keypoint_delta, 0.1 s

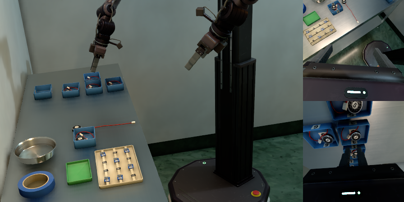R -324 683 1886, -39 91 -12, 20 -5 -98, 18. L 117 477 1339, -54 79 30, 48 -1 88, 110. Base. Camera 792, -3 42 91, 100 7 0

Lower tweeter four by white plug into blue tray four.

R522476474476488481505500495 L500500500 B500500500
